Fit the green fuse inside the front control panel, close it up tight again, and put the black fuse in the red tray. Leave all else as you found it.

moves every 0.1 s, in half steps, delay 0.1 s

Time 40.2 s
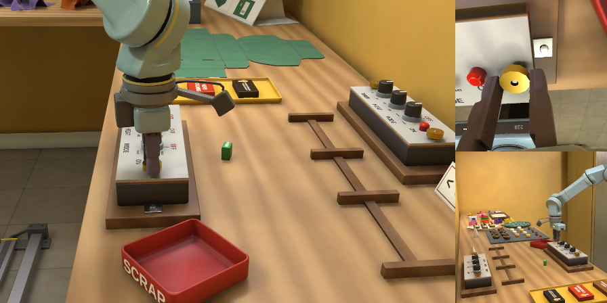C525 R477582412500600500525500403024e413490442

R508500506500406500500
R509500508499386498500
R508500510499382498490
R506500511500380500500
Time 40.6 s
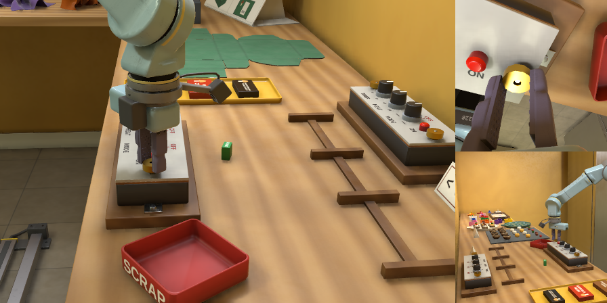C525 R479582413500600500575500433023e413488437

R502498514500380500500
R500498513499384498500
R498498513499382498500
R494498513499382498500
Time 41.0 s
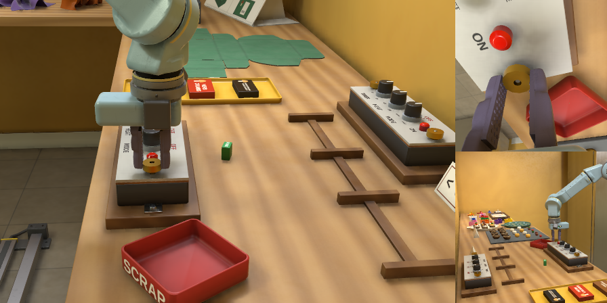C525 R480582415500600500599500517023e412487430

R491500511500382500500
R489500510500382500500
R488498508500382500500
R487500504500386500500
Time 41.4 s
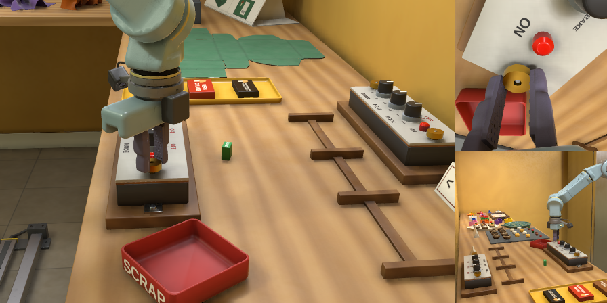C525 R478582417500600500548500588023e410486423

R486500502500388500500
R487500500500388500500
R486500496500388500500
R487500494500388500500e489500459
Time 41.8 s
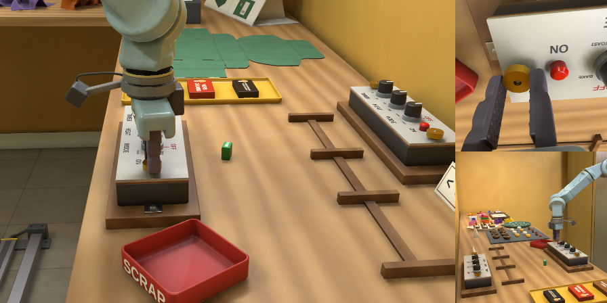C525 R476582418500600500464500593023e408485417

R489500493500388500500
R492500490500392500500
R494500489500392500500
R496500489500394500500
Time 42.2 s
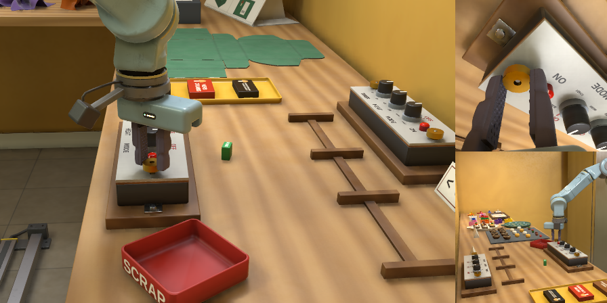C525 R474581416499600500406499535023e406485408

R499500490500392500500
R503500489500392500500
R505500490500394500500
R506500492500404500500
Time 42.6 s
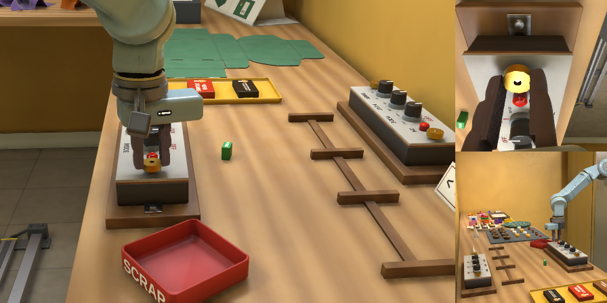C525 R474581414500600500410500456023e406487401

R504496494500442500500
R501492497
R500494500500498500500
hold
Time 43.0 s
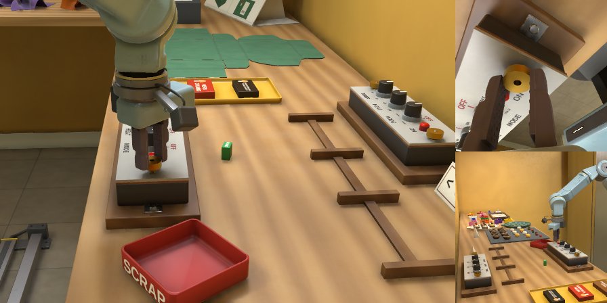C525 R475581413500600500439500421023e405488397

hold
R502486499500520500500
R508472498500544500500
R527472487500574500500
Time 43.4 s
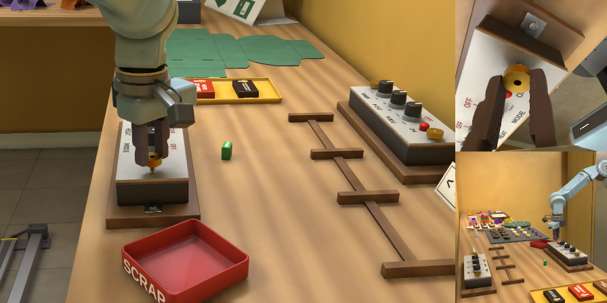C525 R475578413500600500431500428023e405488398

R548482478500598500500
R568496469500608500500
R581508465500610500500
R587526463500610500500
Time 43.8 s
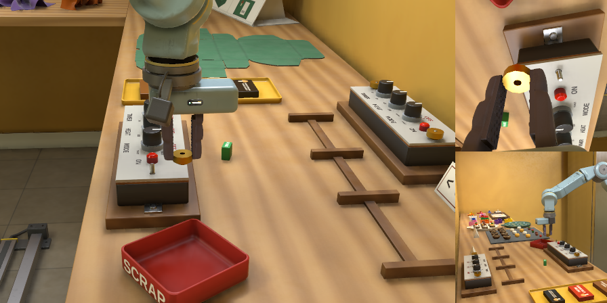C525 R487576407499600500400499492023e410490402

R585540464500612500500
R572554470499610498500
R558564479499610498500e558564509
R541562489500608500500
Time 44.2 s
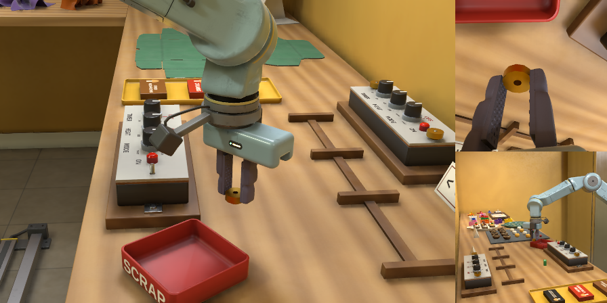C525 R504585400500600500429500570023e425504404

R526554496500602500500
R515540499500572500500
R506532500500538500500
R502518499500514500500
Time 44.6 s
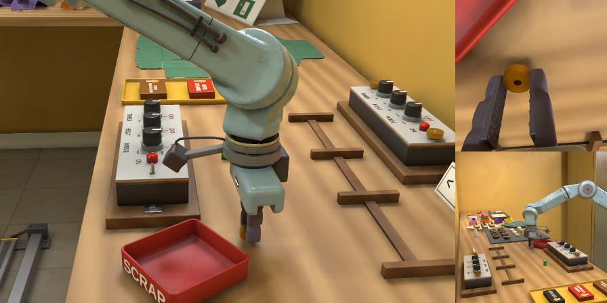C525 R509596399500600500484500599023e433513407

R500506500500504500510
R499500498500500500509
hold
hold
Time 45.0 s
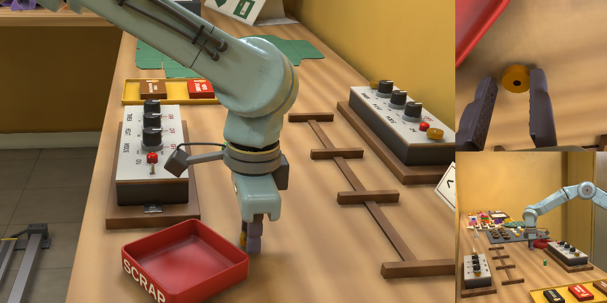C525 R509598399500600500487500599032e434515408

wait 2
R500482506500512500500
R500460513500526500500
R497436522500540500500
R491422537500554500500
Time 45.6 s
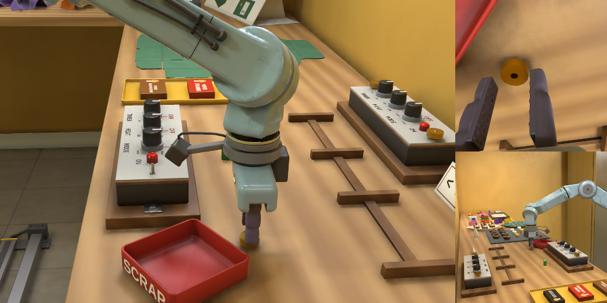C525 R509593400500600500497500600032e433513409

R480424561500562500500
R470436581501562502500
R462452595501562502500
R457466600501562502500
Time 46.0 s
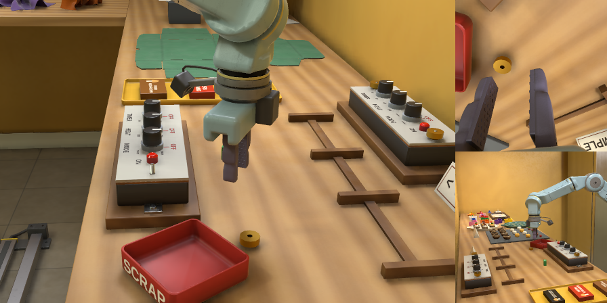C525 R505578413500600500539500592032e427502420

R455480605500562500500
R456490603500562500500
R454494603501564502500
R453498602501564502500
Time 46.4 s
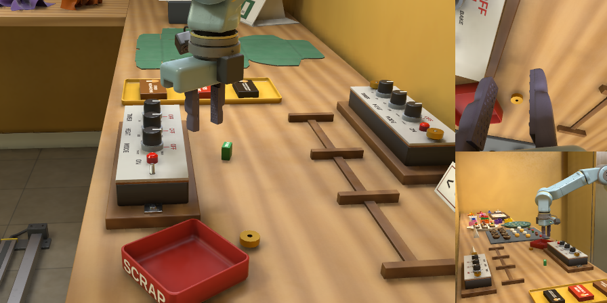C525 R496572435500600500577500564032e418493434

R453504600501562502500
R451506602500562500500
R452510598500562500500
R453510589501562502500
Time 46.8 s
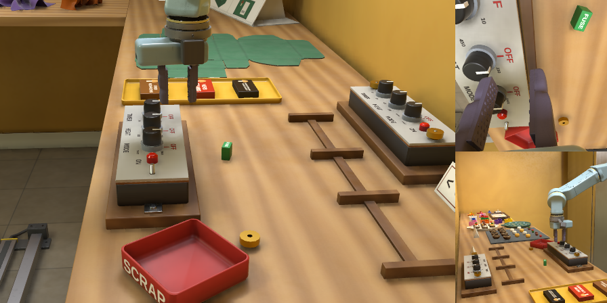C525 R485573457500600500598500521032e410489448

R459510574501562502500
R469508559500562500500
R477506539500564500500
R482504523502558499500
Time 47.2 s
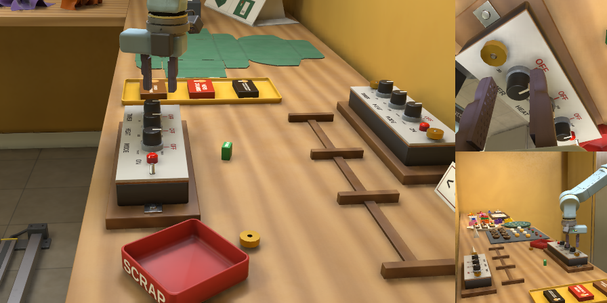C525 R476575474500600499597500475032e404488460

R490504509502536499500
hold
hold
hold
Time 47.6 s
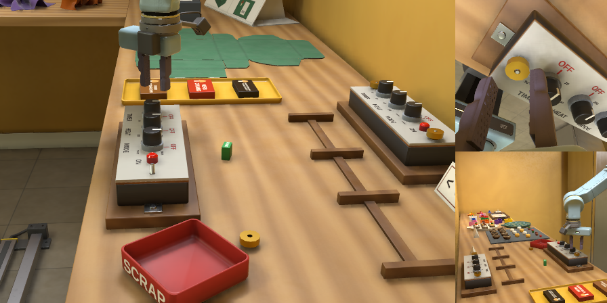C525 R474575477500600500586500448032e401488463

hold
R496508495
R490518489
R492526490
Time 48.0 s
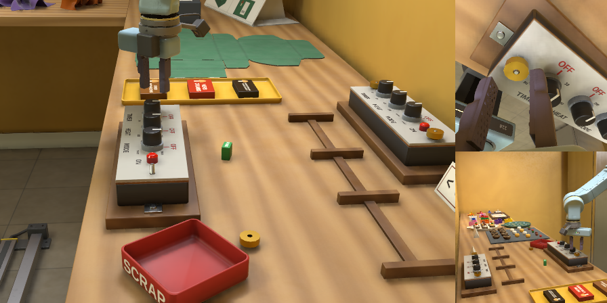C525 R473577476500600500586500448032e401487463

R494528496
R494522502
R492512502
R496504501
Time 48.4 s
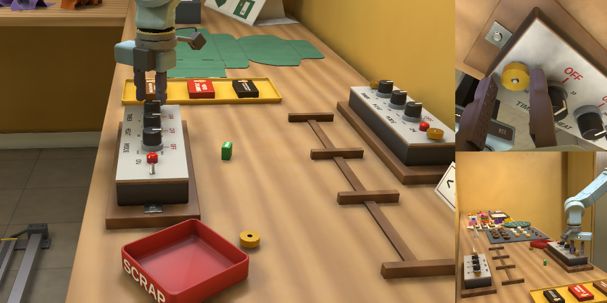C525 R471582475500600500586500449032e402488463

R498502501
hold
R499500503501502502486
hold
hold
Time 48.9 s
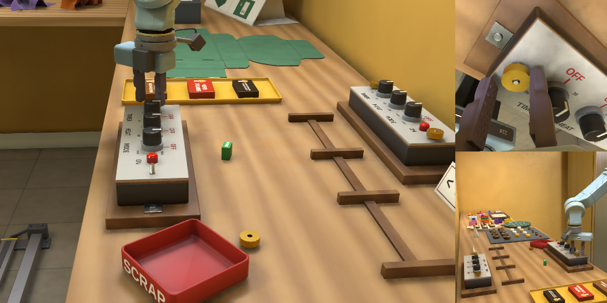C525 R471582475500600500585500448029e402488464

hold
hold
hold
R500500500500498500490
hold
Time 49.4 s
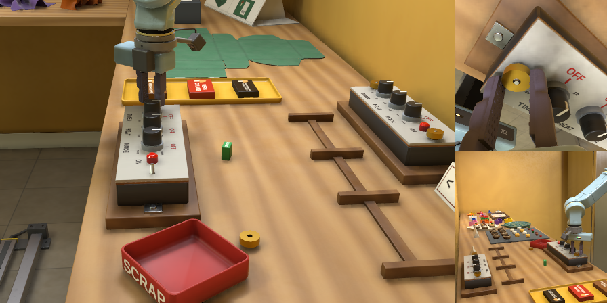C525 R471582475500600500585500448025e402488464

hold
R501500502500500500500
hold
hold
R502500506500450500500
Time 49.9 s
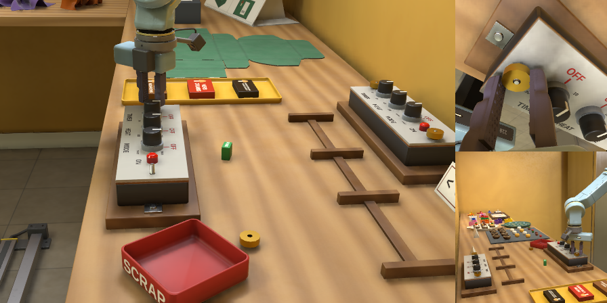C525 R471582475500600500586500448024e402488464

R503500510500400500500
R500500513500384500500e515496463
R498500513499382498500
R496500512501382497500
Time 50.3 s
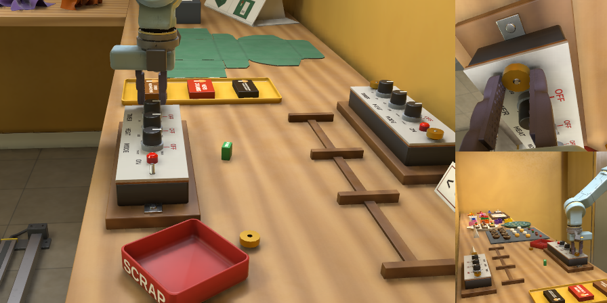C525 R472582478499600500599501516024e405488459

R493500511502384499500
R490500509500382500500
R488500508499380498500
R487500504500384500500
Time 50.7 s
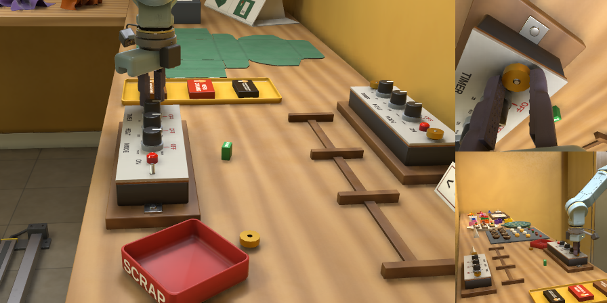C525 R470582480500600500549500587024e407487452

R485500501500382500500
R487500498500384500500
R488500496500388500500
R489500493500388500500
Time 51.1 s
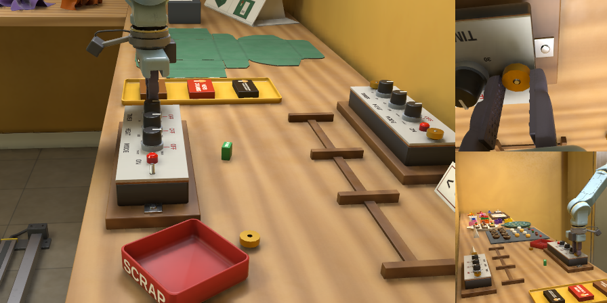C525 R468582480500600500464500593024e408486446

R491500490500388500500
R492500490500388500500
R494500487500388500500
R498502486500388500500
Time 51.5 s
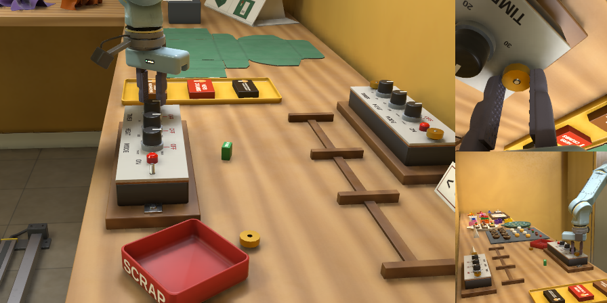C525 R466582479500600500406500534024e410486439

R500502487500394500500e516508459
R503502489500394500500
R506502487500394500500
R507502489500394500500
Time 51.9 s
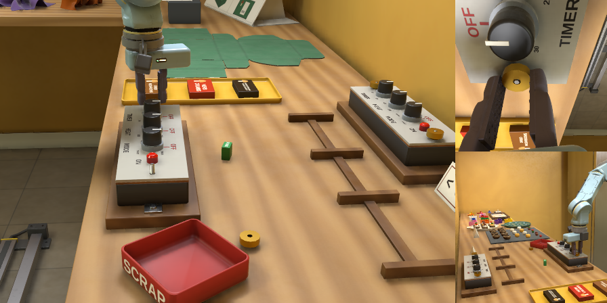C525 R466582476500600500411499455024e413488431

R510502491500392500500
R510502492500402500500
R507502496500442500500
R504502499500482500500
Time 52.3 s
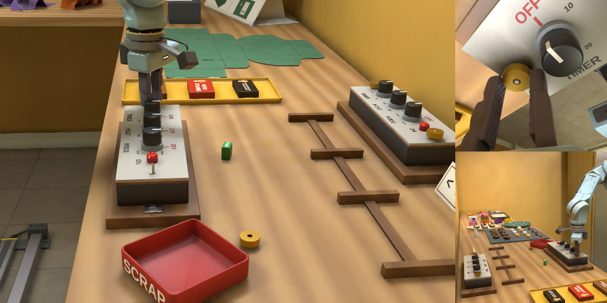C525 R468582475500600500464500407024e416491425

hold
hold
R501502497500500500510
R500500494500508500506
R495496497500546500500
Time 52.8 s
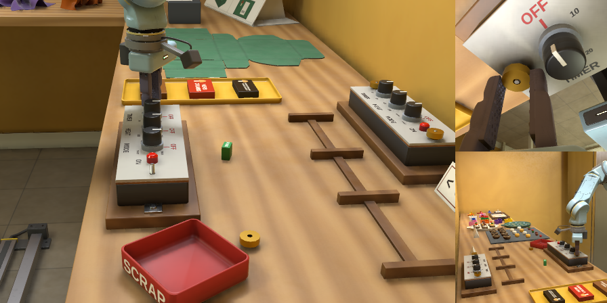C525 R468582475500600500468500405025e416491424

R489490506502586499500
R489490512502604499500
R490494514500608500500
R492498515501608502500
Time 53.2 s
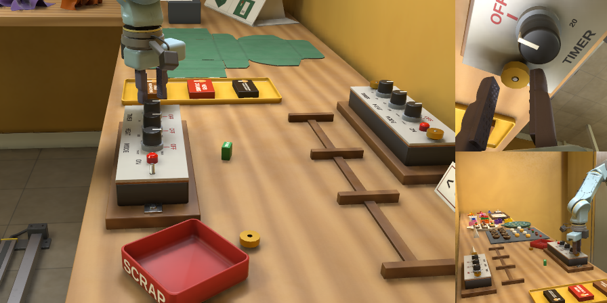C525 R466580475500600500424500435031e413488428

R496498514500606500500
R500498513500606500500
R501498515500608500500
R504500513500608500500
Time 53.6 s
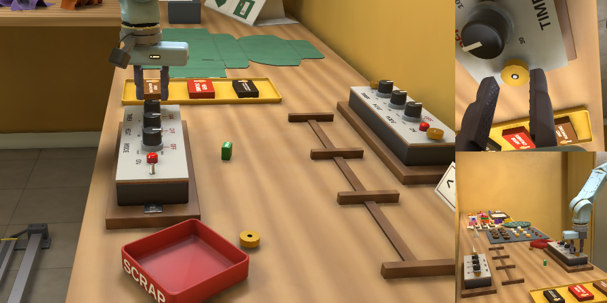C525 R465580478500600500401500511031e409486435

R508500512501610502500
R510500511501612502500
R511500507498612501500
R513500506498614501500
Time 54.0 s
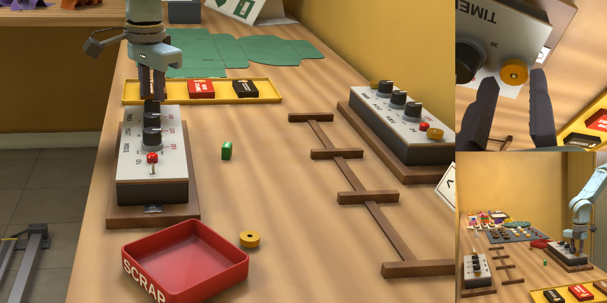C525 R467580481500600501441499581031e408485443

R514500504501612502500
R515502499501616502500
R515500495500618500500e499504521
R515500493500616500500
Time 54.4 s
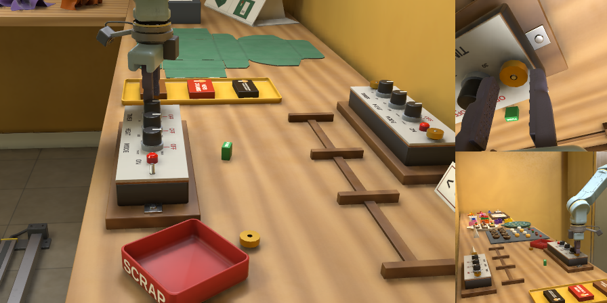C525 R470580481499600500524500597031e407486450

R511500490500616500500
R509500489501618502500
R506500485501618502500
R503500484500618500500
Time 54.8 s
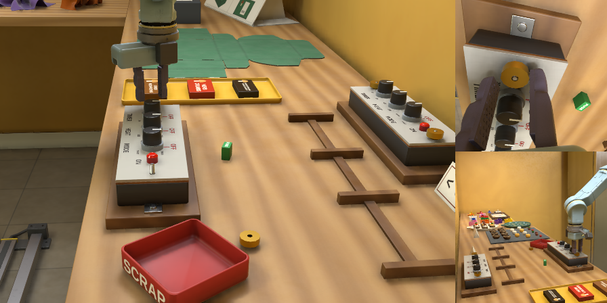C525 R472580479500600500591500542031e406487455

R497500484500620500500
R494502483501616502500
R492506484501618502500
R492510488501610502500
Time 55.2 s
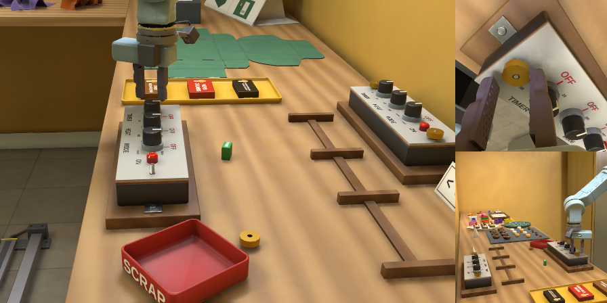C525 R472580476500600500590500456031e403487461

R494508494500568500500
R497508497500524500500
hold
hold
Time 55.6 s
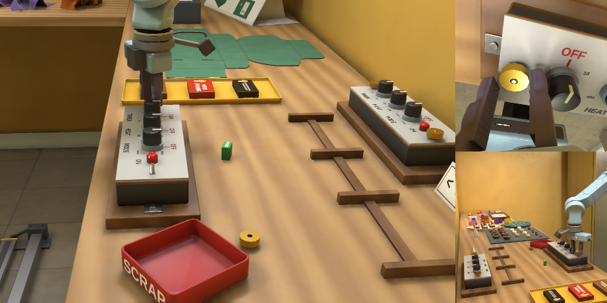C525 R471582474500600501555501417031e401488466

hold
R499500503500498500487
R500500506500492500500
R503500510500450500500
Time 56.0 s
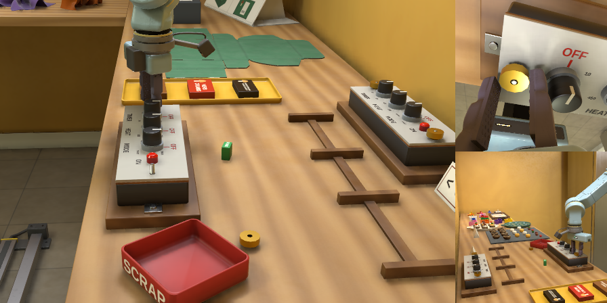C525 R470582474500600501556501417026e401488466

R508498510499406498500
R508498512499384498500
R506498513499382498500
R502498514500382500490
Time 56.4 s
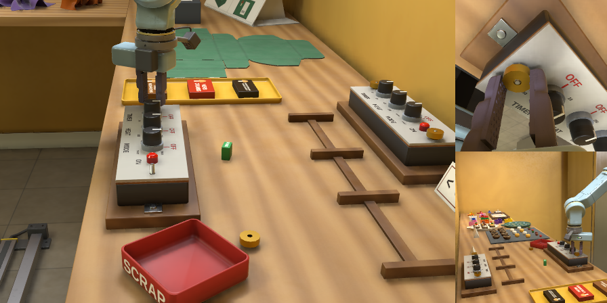C525 R472582476500600500596500472023e403488461

R500498513502382499500
R498498513502382499500
R496498512501382497500
R493498511501382497500
